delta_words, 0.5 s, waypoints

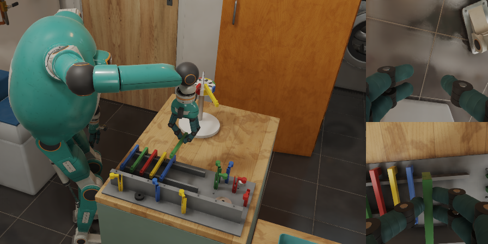R 37 775 1005, 0 100 1, 93 0 -37, 4, tips 0 -10 144, 12 12 146, -12 11 146. L -463 1457 1789, -6 100 -8, -17 -8 -98, 30, tips 0 24 146, 12 -23 147, -12 -23 147. Base. Camera 1829, 3 58 81, 100 -5 0

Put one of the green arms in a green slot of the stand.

R right 8 up 105 away 79 cw 26 close 4t500519490i500485494m500484493 L right 0 open 1t500500500i500500500m500500500 B500500500
